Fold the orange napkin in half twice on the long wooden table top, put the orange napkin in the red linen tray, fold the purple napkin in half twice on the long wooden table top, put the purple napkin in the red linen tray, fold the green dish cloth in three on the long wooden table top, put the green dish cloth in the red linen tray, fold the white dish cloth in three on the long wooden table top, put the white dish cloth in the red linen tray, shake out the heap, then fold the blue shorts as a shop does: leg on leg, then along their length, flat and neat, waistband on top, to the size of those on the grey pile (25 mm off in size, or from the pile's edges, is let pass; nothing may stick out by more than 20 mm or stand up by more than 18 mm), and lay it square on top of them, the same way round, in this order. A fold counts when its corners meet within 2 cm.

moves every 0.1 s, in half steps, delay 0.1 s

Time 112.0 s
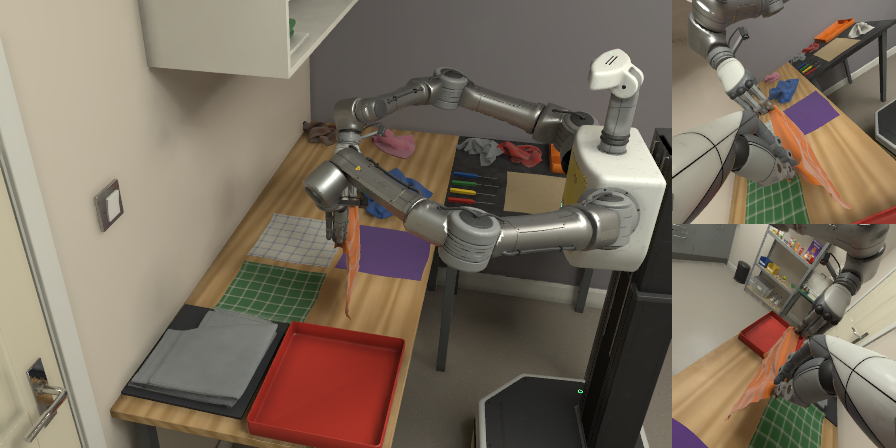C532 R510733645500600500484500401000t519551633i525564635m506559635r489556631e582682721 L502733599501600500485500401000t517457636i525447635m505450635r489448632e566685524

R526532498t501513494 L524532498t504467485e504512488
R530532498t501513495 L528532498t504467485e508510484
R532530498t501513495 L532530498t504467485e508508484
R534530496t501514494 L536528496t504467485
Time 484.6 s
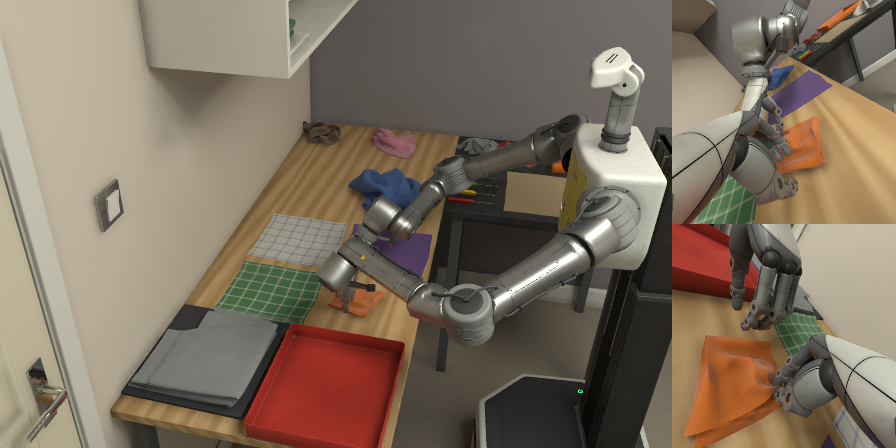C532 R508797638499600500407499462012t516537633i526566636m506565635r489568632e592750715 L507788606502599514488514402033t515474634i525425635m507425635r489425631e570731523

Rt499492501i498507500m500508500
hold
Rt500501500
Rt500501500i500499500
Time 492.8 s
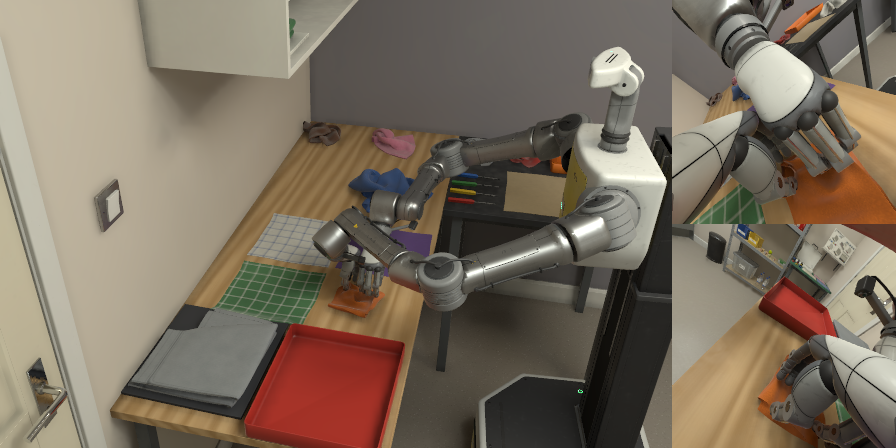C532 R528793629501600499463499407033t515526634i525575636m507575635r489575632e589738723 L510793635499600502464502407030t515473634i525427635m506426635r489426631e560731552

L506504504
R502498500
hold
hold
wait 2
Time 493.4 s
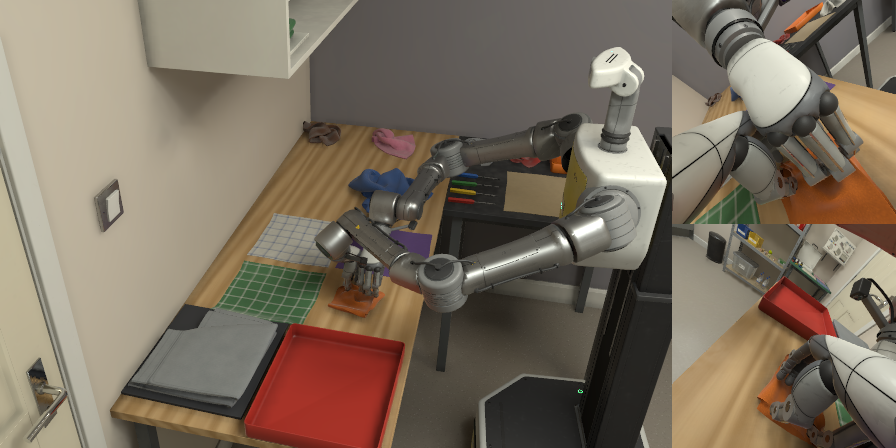C532 R528793629501600499463499407033t515526634i525575636m507575635r489575632e589738723 L510794636499600502464502407030t515473634i525427635m506426635r489426631e560732552

R502498498
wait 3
R504500500 L502500502
R506504500 L500504504498500500500
R506508500 L500508506
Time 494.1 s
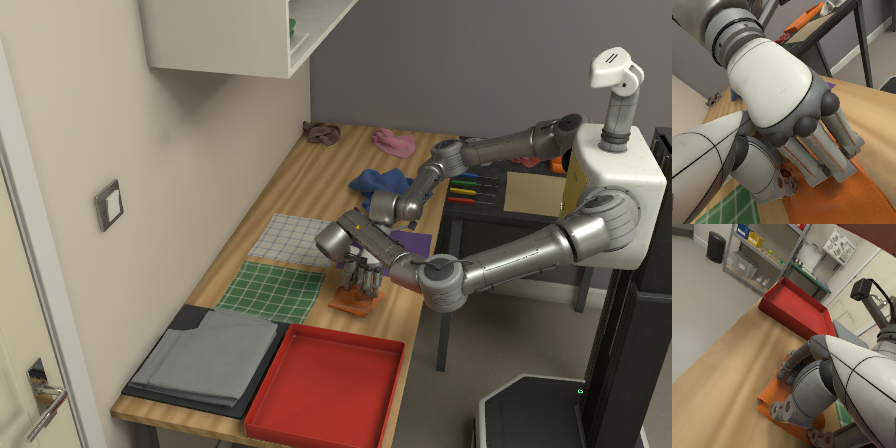C532 R528793629501600499463499407033t515526634i525575636m507575635r489575632e589739722 L510794636499600502464502407030t515473634i525427635m506426635r489426631e560732553

R506512498500498502500 L500508506
R506514498 L500512504
R506514498 L502514502500498498500
R504514500 L502512502
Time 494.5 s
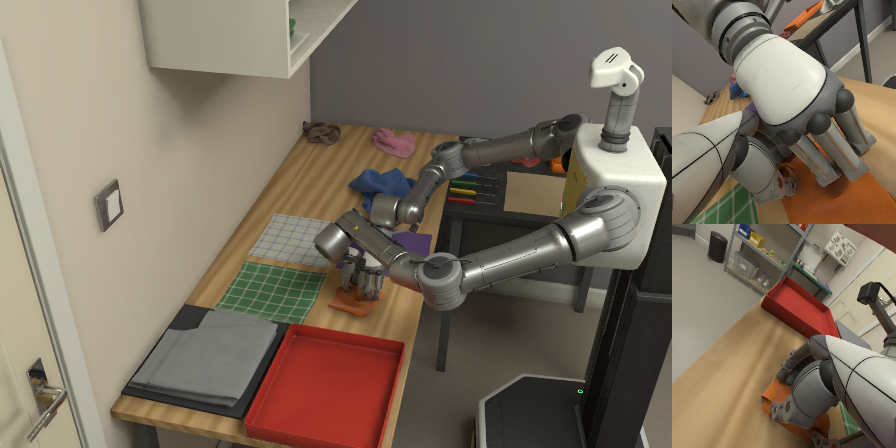C532 R529796628500600499464499407033t515526634i525575636m507575635r489575632e590741722 L510797637499600501464501407030t515473634i525427635m506426635r489426631e561733555

R502514500 L502510500
R502510500 L502508500
R502506502 L502508500
R502506502
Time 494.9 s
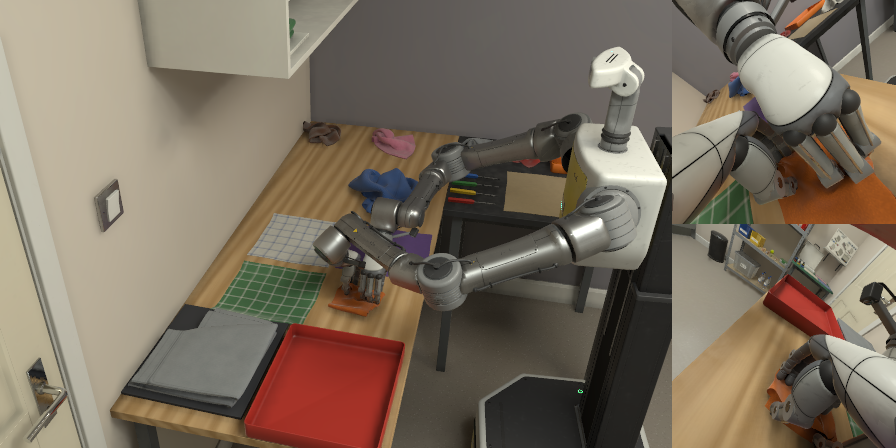C532 R529798628500600499464499407033t515526634i525575636m507575635r489575632e590742722 L510798637500600501465501406030t515472634i525427635m506426635r489426631e561734556

hold
R500506502500500500500i500500499m500500501 Lt500500501
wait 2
Rt500502500i500499500m500499501r500497500 Lt500499500i500501500m500502500r500502500
Rt501505500i500497500m500495500r500494500 Lt501495500i500504500m500505500r500505500
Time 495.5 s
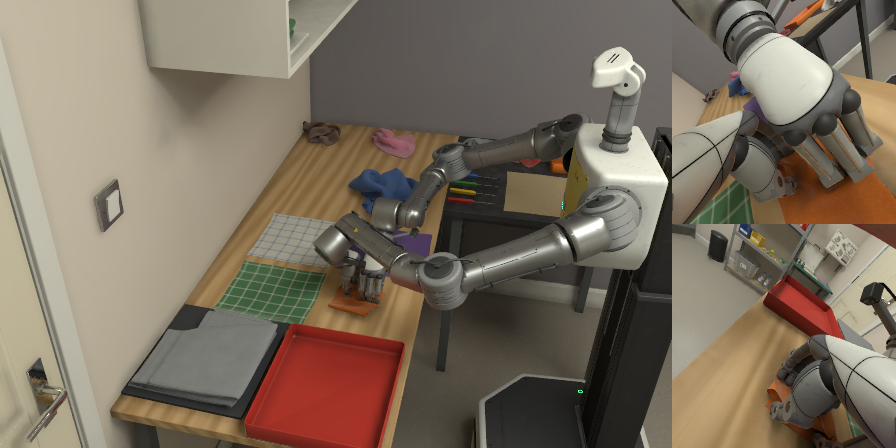C532 R529798628499600499464498407032t515526634i525575635m507574635r489575632e590742722 L509798637500600501465500406029t515472634i525427635m506427635r489426631e561734557

Lm500505500r500505500
R502506502t501505500i500497500m500495500r500494500 Li500504500m500505500r500505500
Rt501505500i500497500m500496500r500494500 L504508500t500501500i500504500m500505500r500505500
Ri500497501m500496501r500494500 Li500504500m500505500r500505500
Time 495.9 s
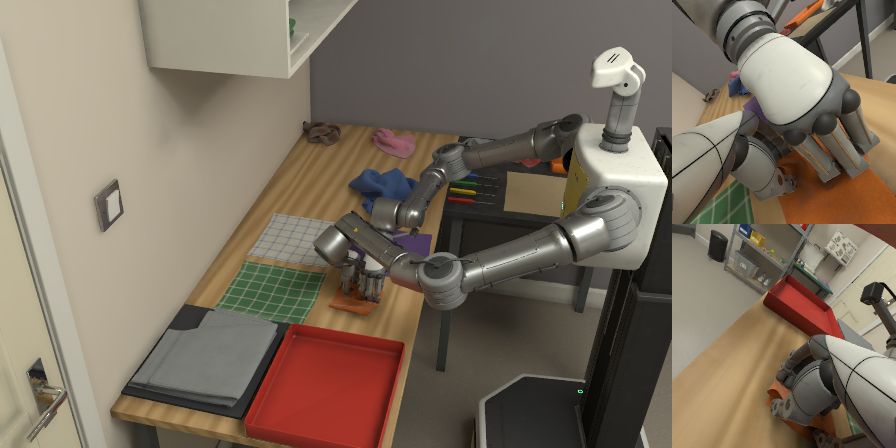C532 R529798628499600499464499407023t515531634i525571635m507568635r489567632e590742722 L509798637500600501465500406022t515470634i525432635m506433636r489433632e561734556

Rt501505500i500497501m500496501r500494500 Li500504500m500506500r500506500
Rt501505500i500496500m500495500r500494500 Li500504500m500506500r500506500
Rt501505500i500494500m500495500r500494500 Li500504500m500506499r500506500
Rt501506500i500494500m500495500r500494500 Li500504500m500506499r500506500
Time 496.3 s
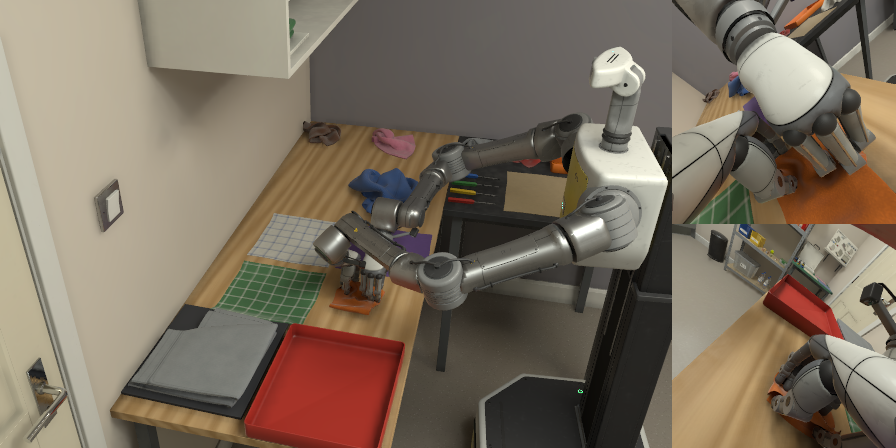C532 R529798628499600499464498407014t516535635i525566636m507563635r489559632e590742722 L509798637500600501465501407017t515471634i525437635m506440636r489440632e561734556

Rt501506500i500495500m500495500r500494499 Li500505500m500506500r500506500
Rt501507500i500494500m500495500r500494499 Li500505500m500505500r500506500
Rt501507500i500494500m500495500 Li500505500m500505500r500505500
Rt501504499i500493499m500494499 Li500505500m500505499
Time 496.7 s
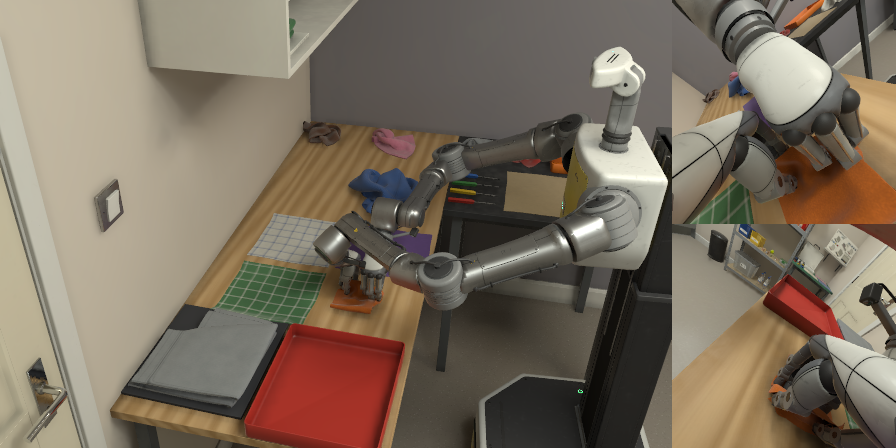C532 R529798628499600499464498407004t516539636i525560636m507559636r489553631e590742722 L510798637500600501465501407011t515471634i525442636m506446636r489447632e561734556

Ri500492499m500494500 Li500505500
Ri500493498m500494499 Li500506499
Rt501507498i499497499m499499499 Lt501486497i498506497m500503498
Rt502519495i498493497m499496498 Lt503475493i497511495m499506497
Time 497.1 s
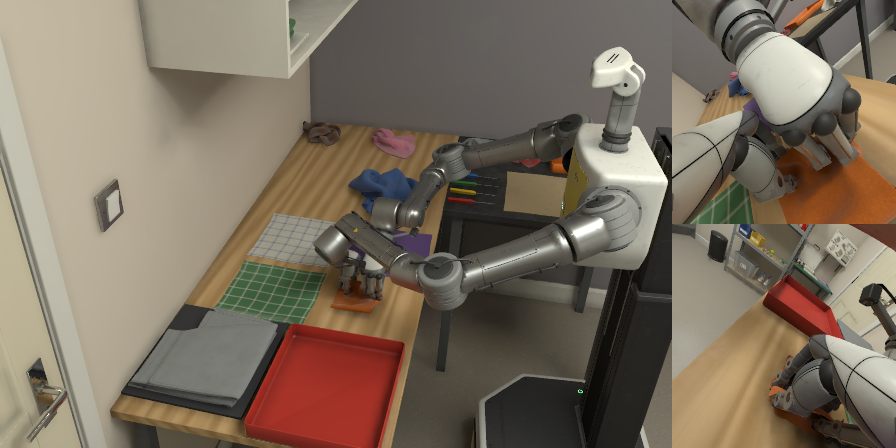C532 R529798628499600498464498407002t516537636i526555636m507555636r489552631e590742722 L510798637500600501465501406005t515470634i525448635m507449635r489449632e561734556

Rt504530489i497488494m499494496 Lt504468489i496513493m499509496
Rt504535485i496484492m499491495 Lt503471489m499508496
Rt504533485 Lt503470489
Rt504533486i496484493r500499500 Lt503470489
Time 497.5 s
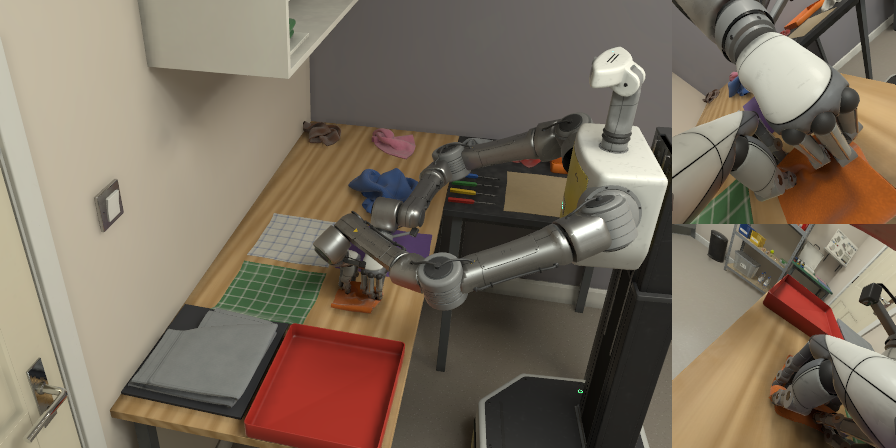C532 R529798628499600499464498407000t517540635i523556636m506556635r489552631e590742722 L510798637500600501465501406000t516467634i526453633m505449635r489449632e561734556

Rt504532486 Lt503470489
Rt504532486 Lt503469489
Rt504532486 Lt503469489
Rt504532486 Lt503469489
Rt504532486 Lt503469488
Rt504532486 Lt503469488i494510495
Rt504532486 Lt503469488
Rt504532486 Lt503469488
Rt504532486 Lt503469488
Rt504532486 Lt503469488
Rt504532486 Lt503469488
Rt504532486 Lt503469488
Rt504532486 Lt503469488
Rt504532486 Lt503469488
Rt504532486 Lt503469488
Rt504532486 Lt503469488
Rt504532486 Lt503469488
Rt504532486 Lt503469488
R502506500t504532486 L502506500t503469488
R502500498t504532486 L502500498t503469488
R500492496t504532486 L502492496t503469488
R500482494t504532486 L500482494t503470488
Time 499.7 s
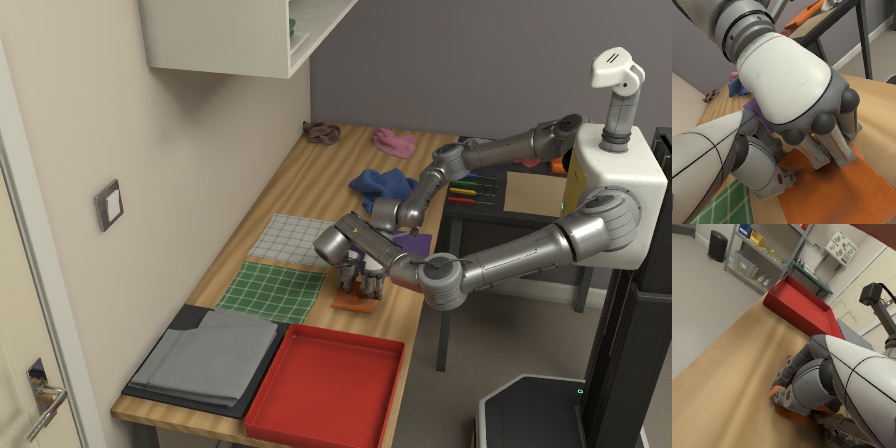C532 R528798628500600499464499407000t517541635i525556636m505556635r489553632e590741721 L509798637500600501465501406000t516466634i526453633m505448636r489449632e561734556

R500472492t504532486 L500470492t503470488
R500466492t504531486 L500464490t503470489
R500464490t504532486 L500464490t503470489e492478496
R498468490t504531486 L498468490t503470489
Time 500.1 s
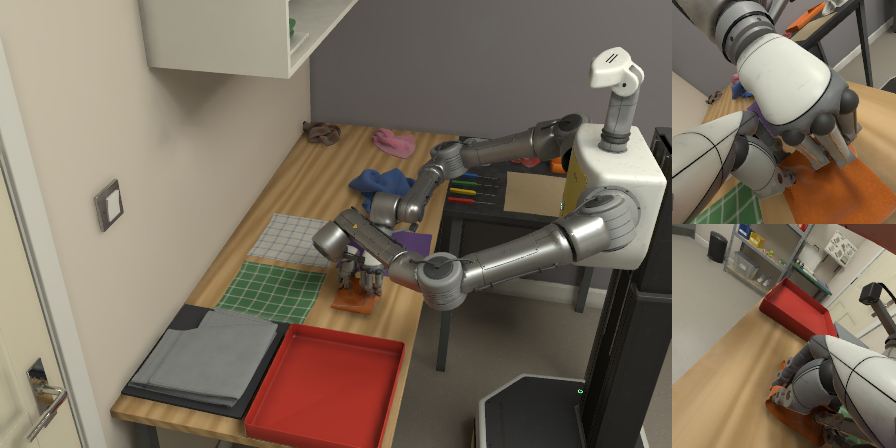C532 R528791626499600499464499407000t517541635i525556636m505556635r488553632e588738721 L509792635500600501464501407000t516465634i526452633m505449635r489449632e560730553

R498472492t504531486 L498472492t503470489
R498478494t504532486 L500478494t503471488
R500486496t504531486 L500484496t503471488
R502492500t504531486 Lt503471488
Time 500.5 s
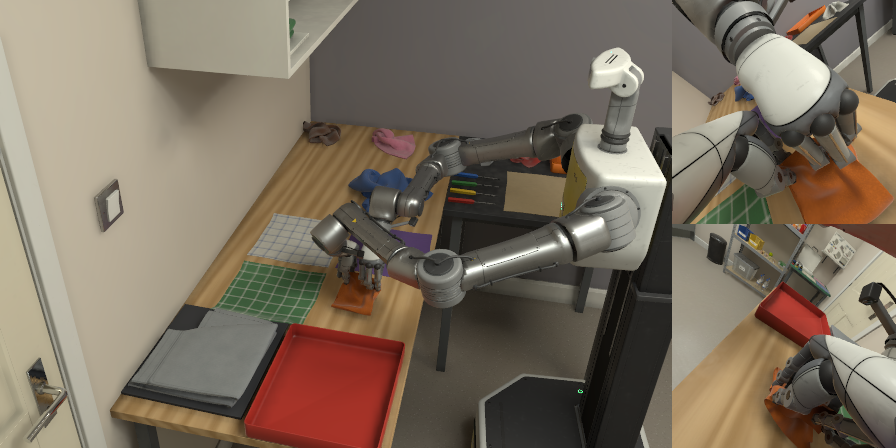C532 R527787625500600499464499407000t517541635i525557636m505556635r488553632e587736720 L508787634500600501465501406000t516464634i527452633m505449635r489449632e559728551

Rt504531486 Lt503471488
Rt504531486 Lt503471488
Rt504531486 Lt503471488
Rt504531486 Lt503471488
Rt504531486 Lt503471488
Rt504531486 Lt503471488
Rt504531486 Lt503471488
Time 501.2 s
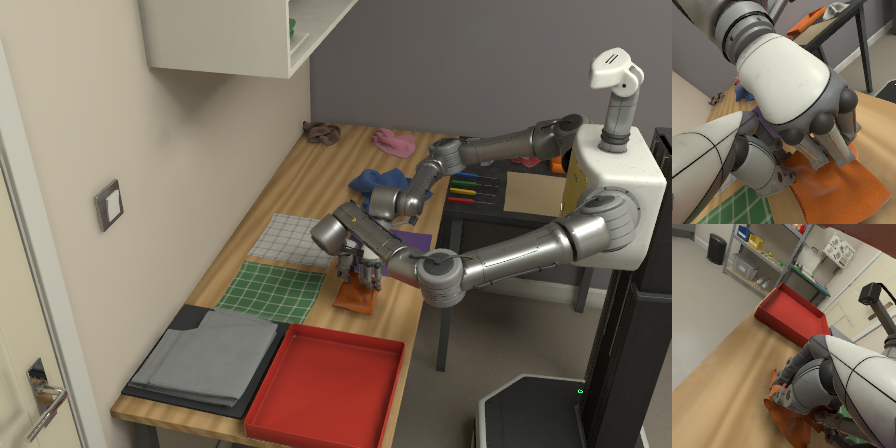C532 R527787625500600499464499407000t517541635i525557636m505556635r488553632e587736720 L508787634500600501465501406000t516464634i527452634m505449635r489449632e559728551

Rt504531486 Lt503471488
Rt504531486 Lt503471488
Rt504531486 Lt503471488
Rt504531486 Lt503471488
Rt504531486 Lt503471488
Rt504531486 Lt503471488
Rt504531486 Lt503471488
Rt504531486 Lt503471488
Rt504531486 Lt503471488
Rt504531486 Lt503471488
Rt504531486 Lt503471488
Rt504531486 Lt503471488
Rt504531486 Lt503471488
Rt504531486 Lt503471488
Rt504531486 Lt503471488
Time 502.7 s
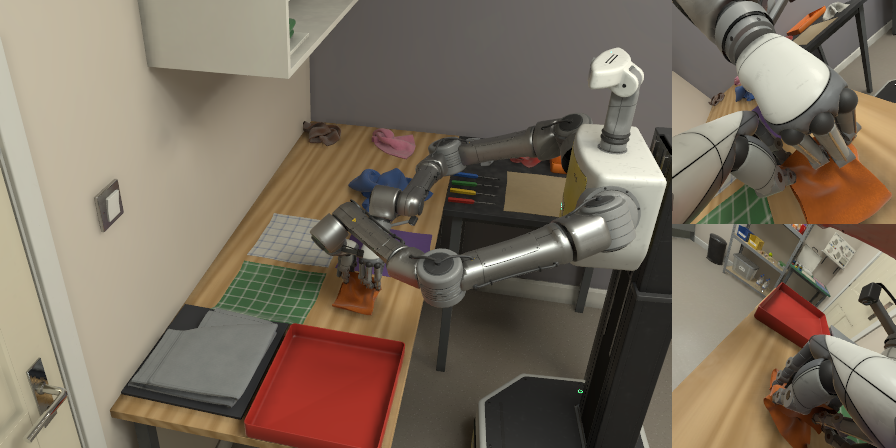C532 R527787625500600499464499407000t517541635i525557636m505556636r488553632e587736720 L508787634500600501465501406000t516464634i527452634m505449635r489449632e559728551

Rt504531486 Lt503471488
Rt504531486 Lt503471488
Rt504531486 Lt503471488
Rt504531486 Lt503471488
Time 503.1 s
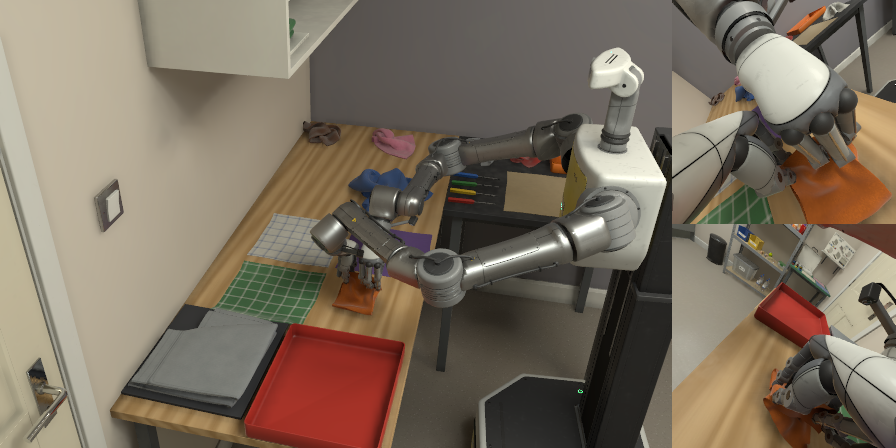C532 R527787625500600499464499407000t517542635i525557636m505557636r488553632e587736720 L508787634500600501465501406000t516464634i527452634m505449635r489449632e559728551

Rt504531486 Lt503471488
Rt504531486 Lt503471488
Rt504531486 Lt503471488
Rt504531486 Lt503471488
Rt504531486 Lt503471488
Rt504531486 Lt503471488
Rt504531486 Lt503471488
Rt504531486 Lt503471488
Rt504531486 Lt503471488
Rt504531486 Lt503471488
Rt504531486 Lt503471488
Rt504531486 Lt503471488
Rt504531486 Lt503471488
Rt504531486 Lt503471488
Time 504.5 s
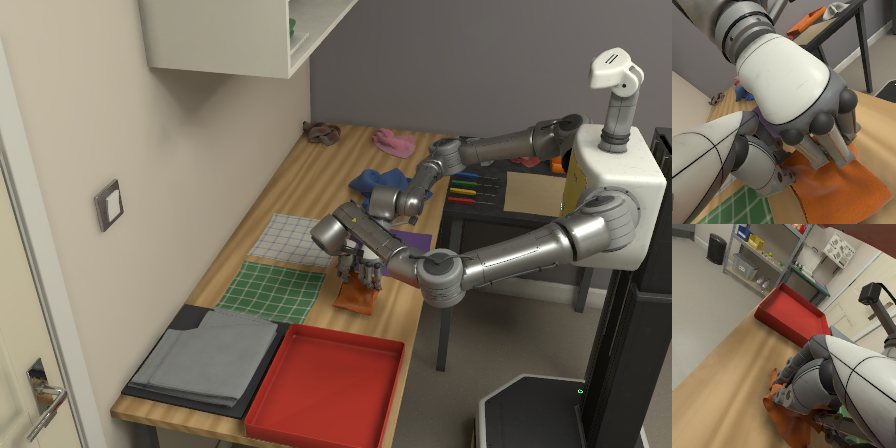C532 R527787625500600499464499407000t517541635i525557636m505557636r488553632e587736720 L508787634500600501465501406000t516464634i527452634m505449635r489449632e559728551

Rt504531486 Lt503471488
Rt504531486 Lt503471488
Rt504531486 Lt503471488
Rt504531486 Lt503471488
Rt504531486 Lt503471488
Rt504531486 Lt503471488
Rt504531486 Lt503471488
Rt504531486 Lt503471488
Rt504531486 Lt503471488
Rt504531486 Lt503471488
Rt504531486 Lt503471488
Rt504531486 Lt503471488
Rt504531486 Lt503471488
Rt504531486 Lt503471488
Rt504531486 Lt503471488
Rt504531486 Lt503471488
Rt504531486 Lt503471488
R502502502t504531486 L504500502t503471488
R504506504t504531486 L504504504t503471488
R504510506t504531486 L504510506t503471488
R504514508t504531486 L504514508t503471488
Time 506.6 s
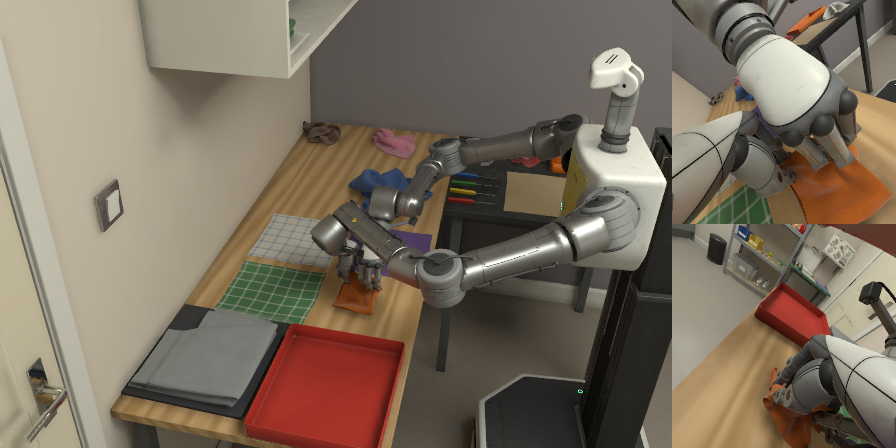C532 R527788625500600499464499407000t517541635i525557636m505557635r489553632e587737721 L508788634500600501465501406000t516464634i527452634m505449635r489449632e559728552

R504518510t504531486 L504518510t503471488
R506520510t504531486 L504520510t503471488
R506520510t504531486 L504520508t503471488
R504520508t504531486e504504502 L504520506t503471488
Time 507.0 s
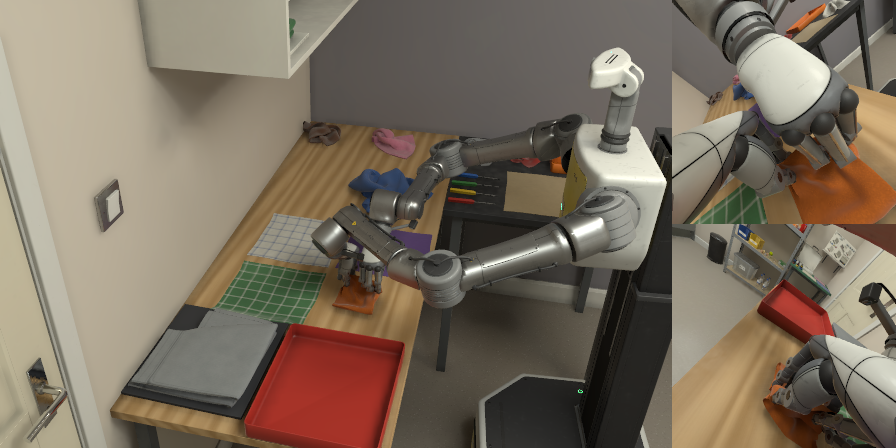C532 R528792627500600499464499407000t517541635i525557636m505557635r489553632e589739722 L509792636500600501465501406000t516464634i527451634m505449635r489449632e560731554

R504520504t504531486 L506518506t503471488
R504518504t504531486 L504518504t503471488
R506514502t504531486 L504514502t503471488
R504508502t504531486 L504510502t503471488
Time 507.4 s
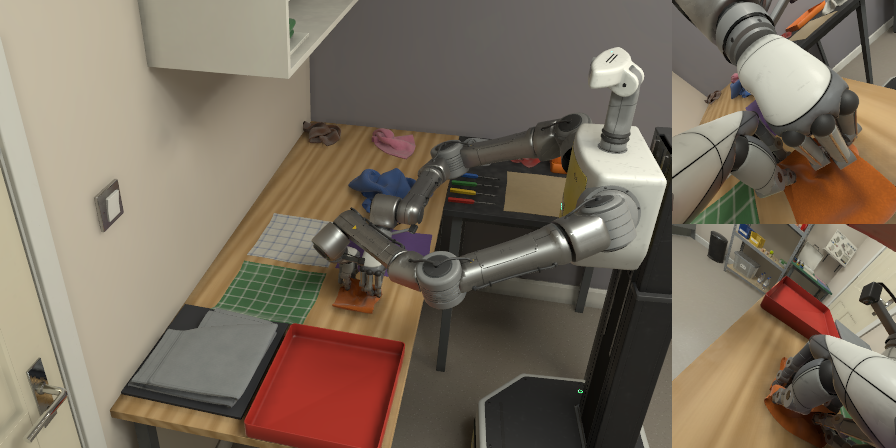C532 R528796628500600499464498407000t517541635i525557636m505557636r488553632e590740722 L509796637500600501465501407000t517462634i527451634m505451634r489449632e560733556

R502506500t504531486 Lt503473489
Rt504531486 Lt503473489
Rt504531486 Lt503473489
Rt504531486 Lt503473489
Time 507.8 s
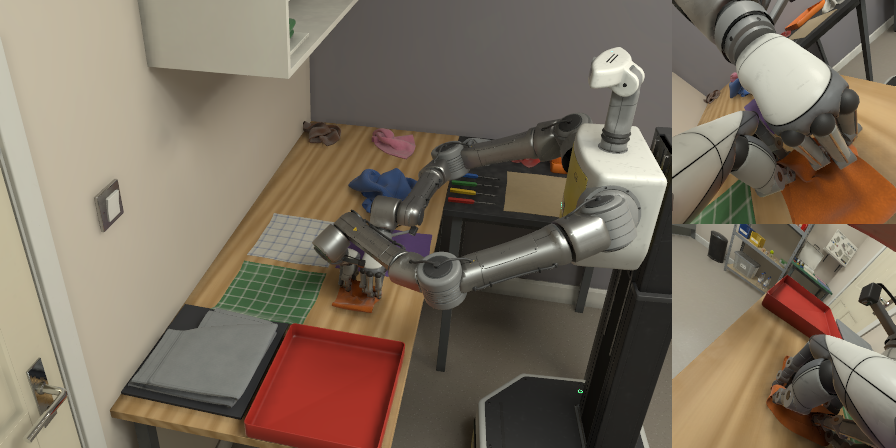C532 R528797628499600498464498407000t517541635i525557636m505557635r489553632e590741722 L509797637500600501465501406000t517461634i527451634m505452634r489449632e560733556

Rt504531487 Lt503474489m500505497
Rt502520492i498491496m501498498r500505500 Lt501483493i495504497m501497499r500494500
Rt499500498i500509500m501510500r500515501 Lt499500499i498489501m501482502r500485501
Rt498485499i500516499m501514499r500521501 Lt498513501i499474503m501479502r500476500
Rt497481500i499520500m500517500r500514499 L502498500t497518502i500482500m500476501
Rt497483500i500514499r500509499 Li499483499m500484500r500489499
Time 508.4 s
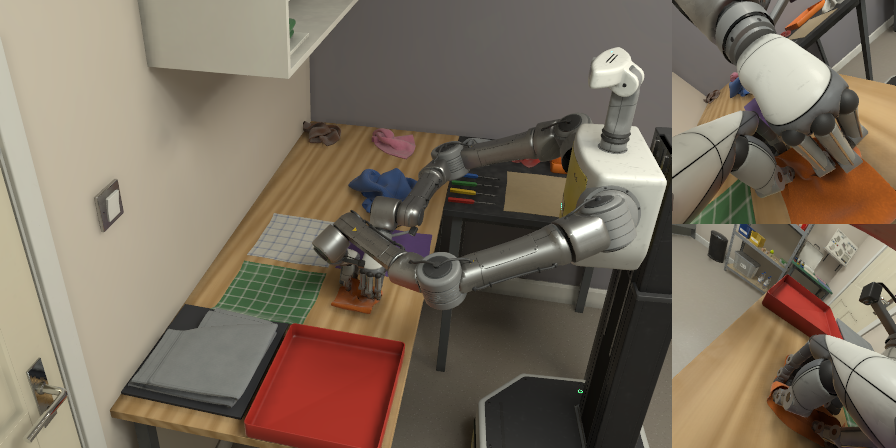C532 R528798628500600499464499407017t516535634i525568635m507568635r488570633e590741722 L509798637500600501465501406017t516466634i526432637m506434635r489430632e560733556

Rt499494500i500506500r500505499 Lt499506500i499494499m500493500
Lt500501500i499497500
Ri500499500
Ri500499500 Lt500499500
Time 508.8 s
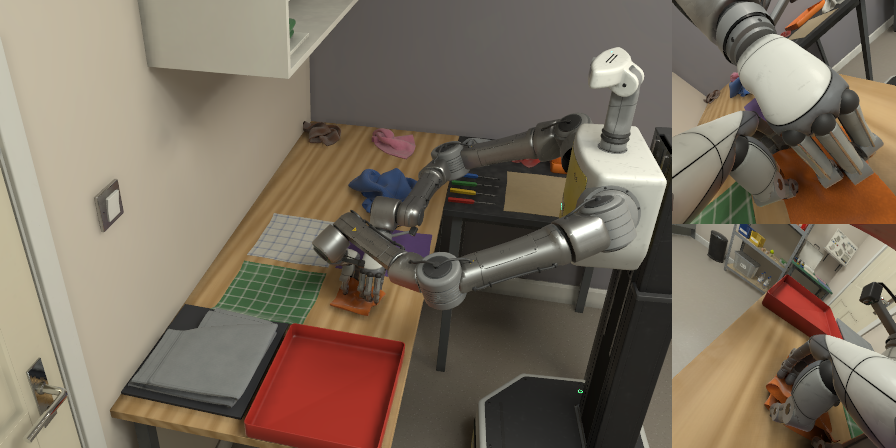C532 R528798628500600499464499407037t514524634i525577635m506577635r488576631e590741722 L509797637500600501465501407037t514476634i525423636m506423635r489423631e560733556

hold
R502496500
L502496500
R502494500 L502494500
R502494500 L502492500
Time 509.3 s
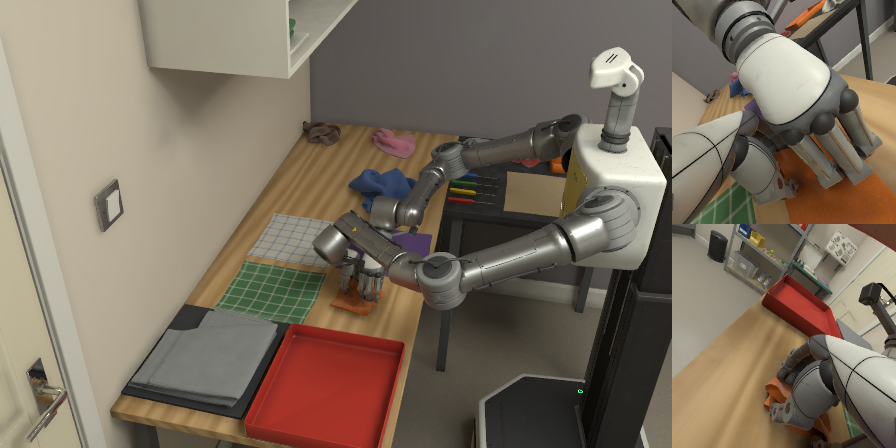C532 R528797628500600499464499407036t514525634i525576635m506577635r488577631e590740722 L509797637500600501465501407036t514475634i525423636m506423635r489423631e560733556

R502492500 L504492500
R504490500 L504490500
R504486500 L502486498
R502482500 L502482498
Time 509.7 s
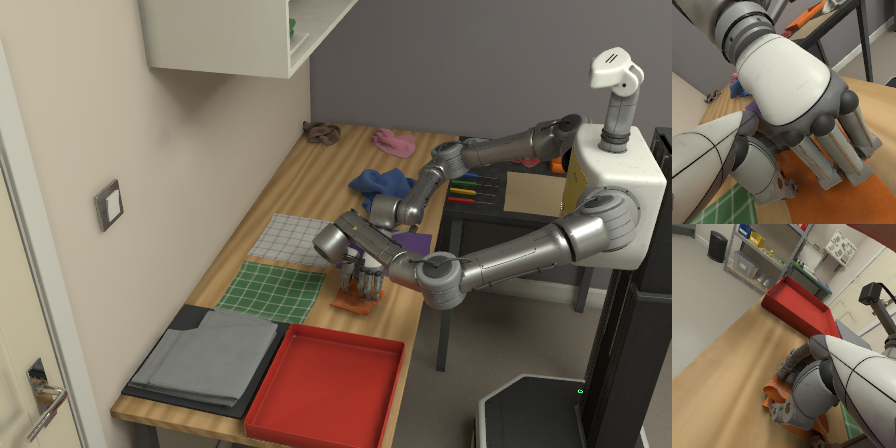C532 R528796628500600499464499407036t514525634i525576635m506577635r488577631e589740722 L509796637500600501465501407036t514475634i525423636m506423635r489423631e560732556

R502478500 L502478500
R502476500 L504476500
R502476500 L504474500
R502476500 L502476500
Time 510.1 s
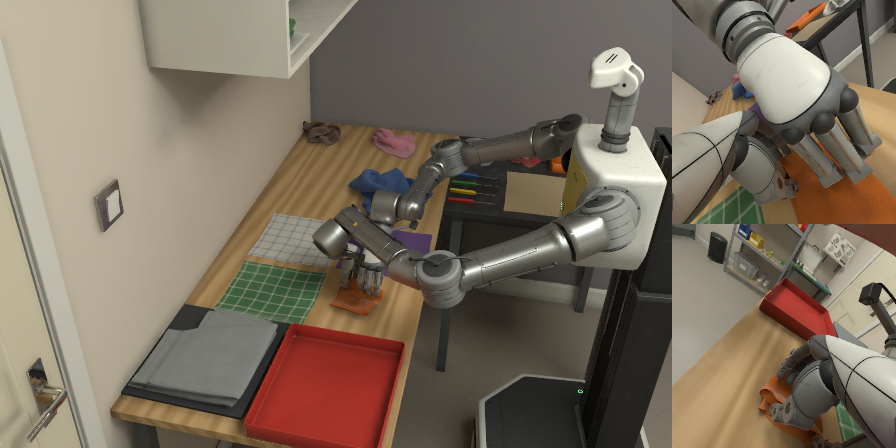C532 R528791628500600499464499407036t514525634i525576635m506577635r488577631e589737723 L509792637500600501465501406036t514475634i525423636m506423635r489423631e560730554

R502484500 L502484500
hold
hold
hold
R500496496 L496494494500502500500
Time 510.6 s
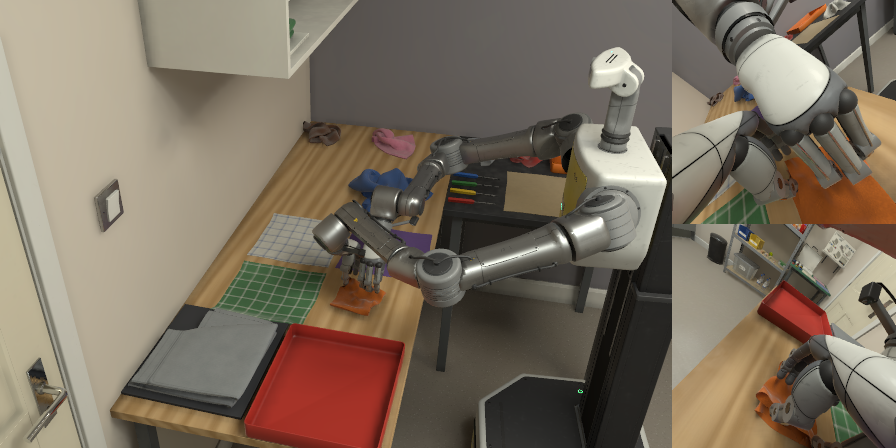C532 R528789628500600499464499407036t514525634i525576635m506577635r488577631e588736723 L509789637500600501465501407036t514475634i525423636m506423635r489423631e559730554

R496492490 L490492488
R492490484500502500500 L484490480500502500500
R492490480 L480490474500502500500
R490490476500504500500 L478488466500504502500e492482508
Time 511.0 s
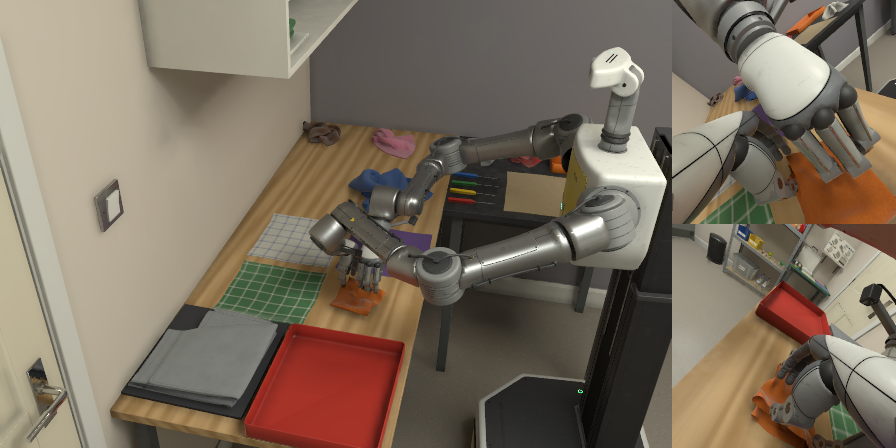C532 R527788626500600499463499407036t514525634i525576635m506577635r488577631e587736720 L506788634500600501463501407036t514475634i525423636m506423635r489423631e559728555

R488490474 L478490462
R486492472500504502500 L480492458498504500500
R486496472500504502500 L484496456
R488498472500504500500 L488496456500504500500
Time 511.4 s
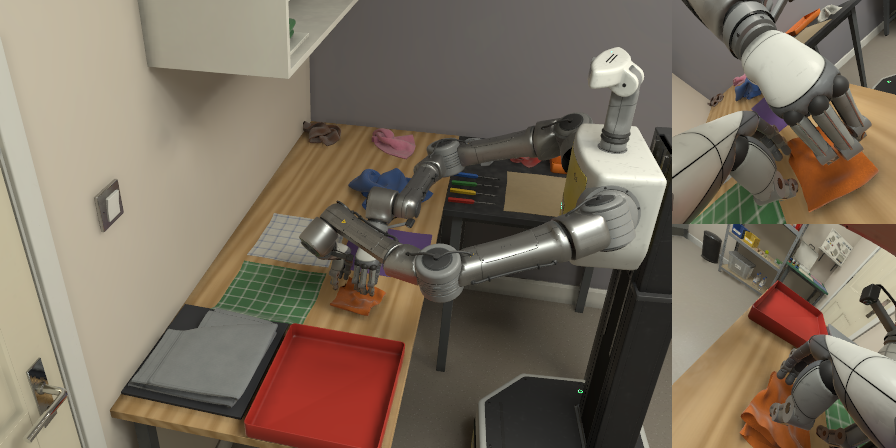C532 R523786620500600499461499408036t514525634i525576635m506577635r488577631e584735714 L501786626500600501461501408036t514475634i525423636m506423635r489423631e558725553

R490498472500504500500 L490498456
R490498472 L492498458500502500500
R492498476500502502500 L494500462498502500500
R494500482 L496500470498502500500
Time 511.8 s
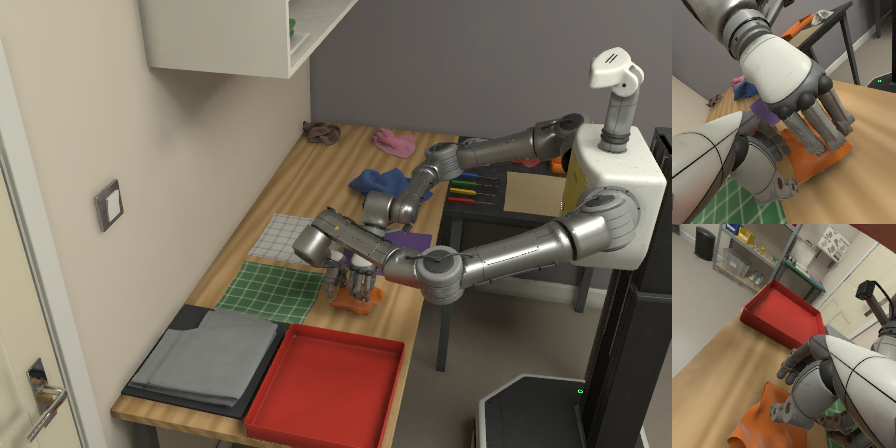C532 R520787615500600499459499409036t514525634i525576635m506577635r488577631e582735708 L498786617500600501459501409036t514475634i525423636m506423635r489423631e559725550

R498500488500502502500 L500500478
R500498494 L502498490
R502498498
hold
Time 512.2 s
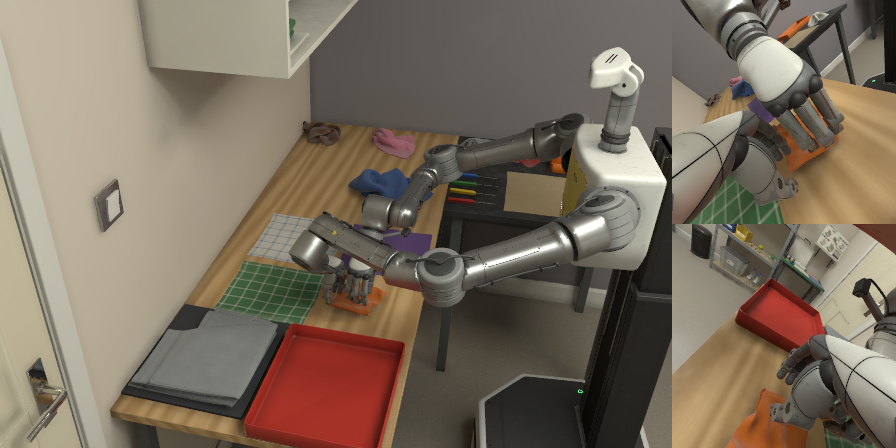C532 R519787612499600499458499409036t514525634i525576635m506577635r488577631e582735706 L497787613500600501458501409036t514475634i525423636m506423635r489423631e559725549

hold
hold
R502502500 L506500506
R502508500 L510502514
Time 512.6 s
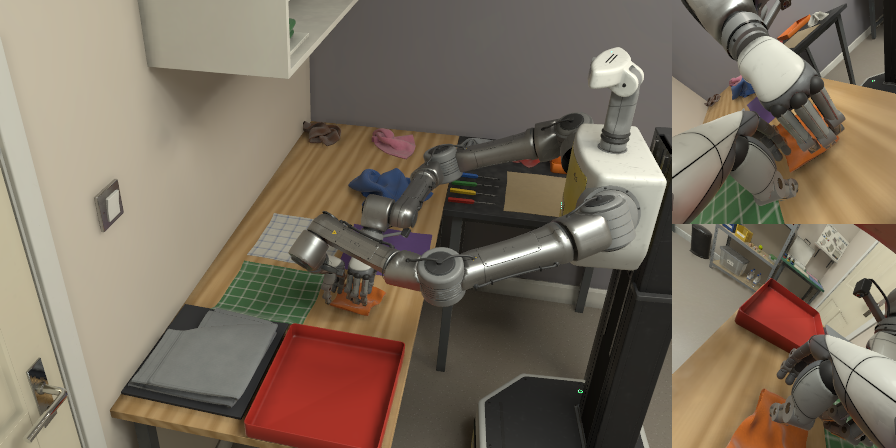C532 R519787612499600499458499409036t514525634i525576635m506577635r488577631e582736706 L498787613500600501458501409036t514475634i525423636m506423635r489423631e559725549

R504514500 L512508522
R504518500500498500500 L514512526
R502520500 L514518526500498500500
R502522500498498500500 L512520522
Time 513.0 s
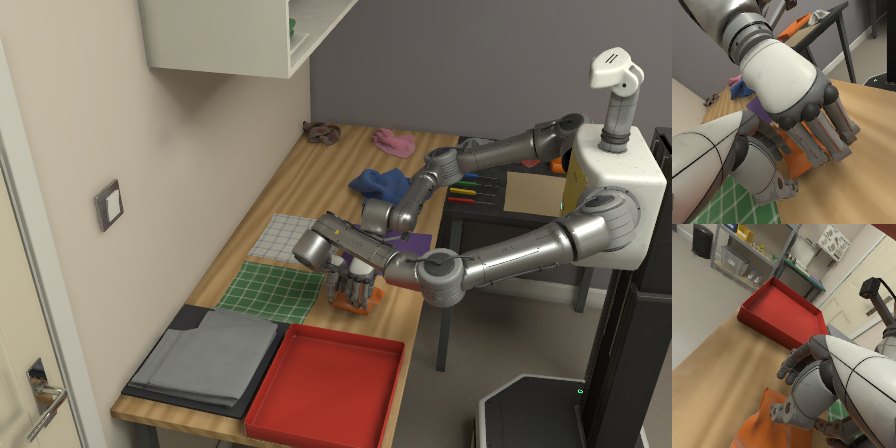C532 R519791612499600499459499409036t514525634i525576635m506577635r488577631e582738705 L500790618500600501459501409036t514475634i525423636m506423635r489423631e559728551

R502524500 L508524512
R502526502 L506524506e502508516
R502524502 L504526504e502508518
R502520500 L504524502e500510520
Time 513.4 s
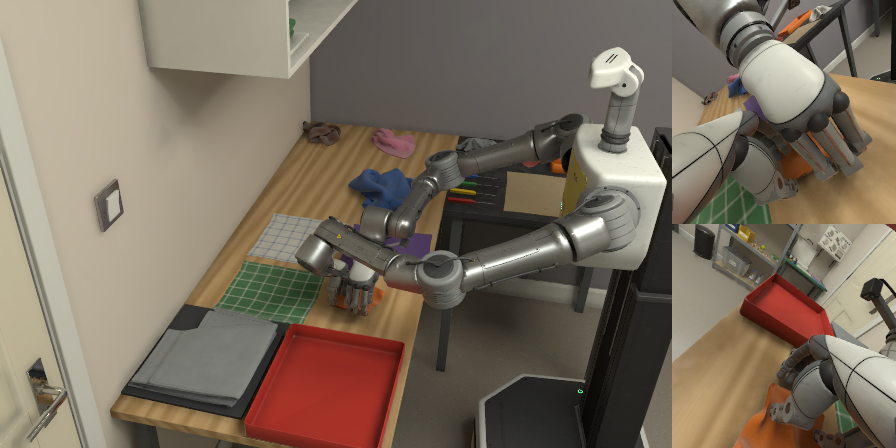C532 R519797612500600498459498409036t514525634i525576635m506577635r488577631e583741705 L500796620500600501459501409036t514475634i525423636m506423635r489423631e560730553

R502514500 L504520500
R504510500 L502514498
L502508500
R502508502
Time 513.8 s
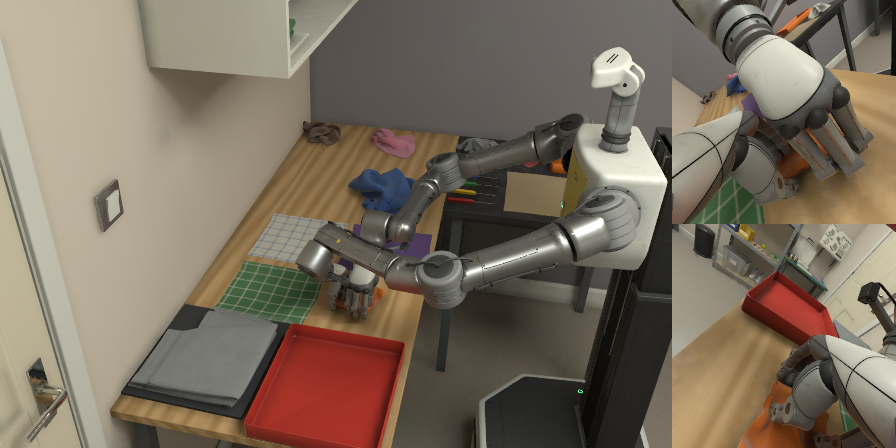C532 R520798611499600499459498409036t514525634i525576635m506577635r488577631e583741704 L501798620500600501459501409035t514475634i525424635m506423635r489423631e560731554

hold
hold
Rt500502500i500497500m500496500r500497500 Lt501497500i500503500m500503500r500504500
Rt501504500i500496500m500495500r500495500 Lt501495500i500505500m500504500r500505500
Ri500496500m500495500r500495500 Lm500504500r500505500
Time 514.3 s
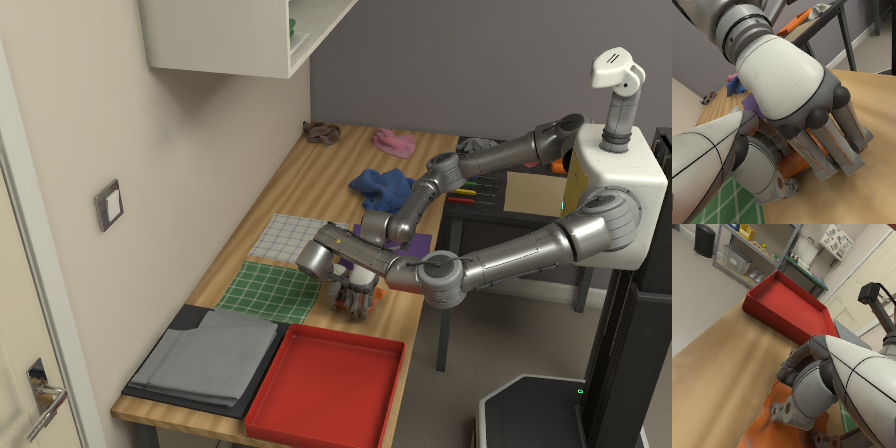C532 R520798612499600499460499409032t514525634i525574635m506574635r488574631e583741704 L501798620500600502459502409031t515472634i525425635m506426635r489426631e560731555

Ri500496500m500495500r500495500 Lt501496500i500505500m500504500r500505500
Ri500496500m500495500r500495500 Lt501496500i500505500m500504500r500505500
Rt501504500i500496500m500495500r500495500 Li500505500m500504500r500505500
Ri500496500m500495500r500495500 Lt501496500i500505500m500504501r500505500
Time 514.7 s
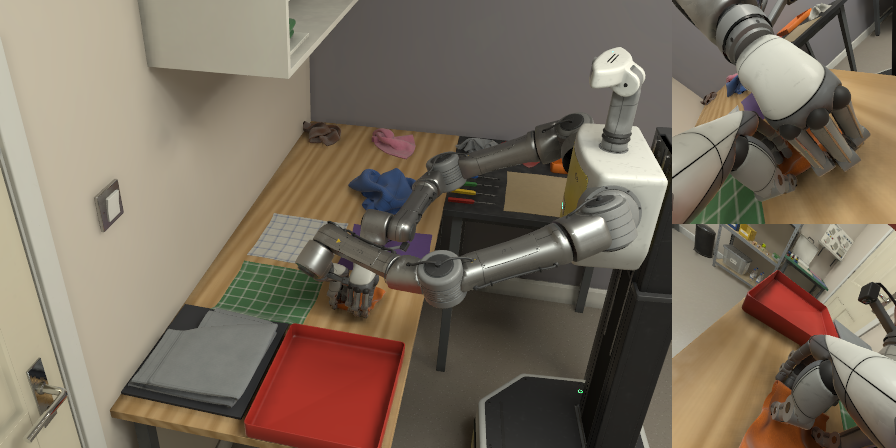C532 R520798612499600499459499409026t515526634i525569635m506568635r488568631e583741704 L501798620500600501459502409022t516468634i525430636m506430635r489433631e560731555

Ri500496500m500495500r500495500 Lt501496500i500506500m500504501r500505500
Rt500499500i500495500m500495500r500495500 Li500501500m500504500r500505500
Ri500495500m500495500r500495500 Lt501495500m500505500r500505500
Ri500495500m500495500r500495500 Lt501495500m500505500r500505500
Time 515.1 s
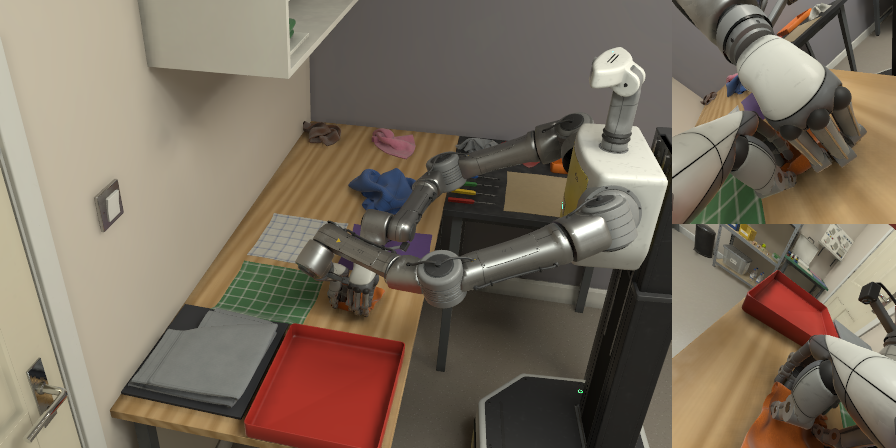C532 R520798612499600499460499409021t515526634i525564635m506562636r488561631e583741704 L501798620500600501459501409016t516465634i525431636m506434635r489439631e560731555

Ri500495500m500494500r500495500 Lt501495500m500505500r500505500
Ri500494500m500494500r500495500 Lt501494500m500501500r500506500
Ri500494500m500494500r500495500 Lt501494500m500499500r500506500
Ri500494500m500494500r500494500 Lt501493500r500505500
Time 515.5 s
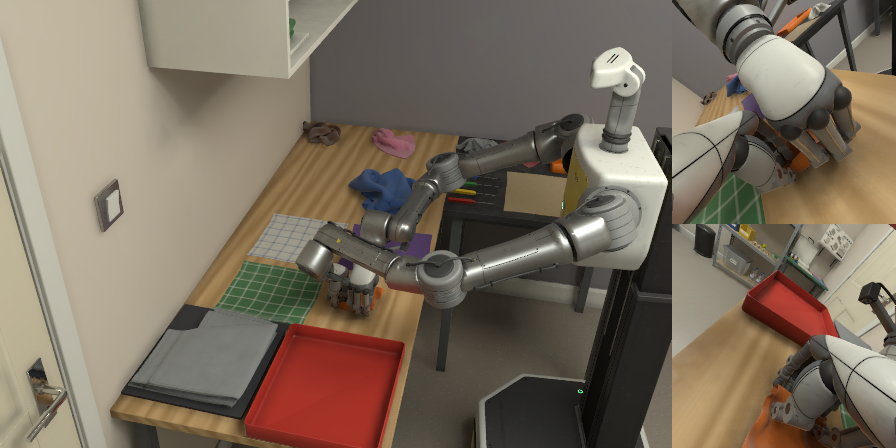C532 R519798611499600499460499409015t514525634i525558636m506555636r488555632e583741704 L501798620500600501459501409011t517461635i525432636m507436635r489446632e560731555

Rt500501500i500494499m500496499 Lt501493499
Rt501508499i499496498 Lt501492499
Rt502519496i497491496m500495497 Lt501491498i500503499m500501500r500491500
Rt503530492i496487494m499492496 Lt502482493i499509497m500505498
